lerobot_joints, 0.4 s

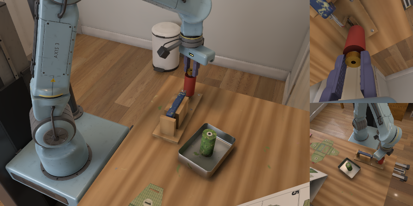R joints -48 12 -4 105 -20 74 -43, 362 300 940, 0 -1 -100, -92 40 0, 23. Torso joints 346. Camera 559 -365 1419, -31 67 -67, 91 42 -1
{"j1.pos": -48.2, "j2.pos": 11.9, "j3.pos": -3.8, "j4.pos": 105.3, "j5.pos": -20.3, "j6.pos": 74.2, "j7.pos": -42.9, "grip.pos": 32, "t1.pos": 345.7}

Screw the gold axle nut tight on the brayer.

{"j1.pos": -55.4, "j2.pos": 13.6, "j3.pos": -12.8, "j4.pos": 103.5, "j5.pos": -17.9, "j6.pos": 75.4, "j7.pos": 1.9, "grip.pos": 0, "t1.pos": 346.6}
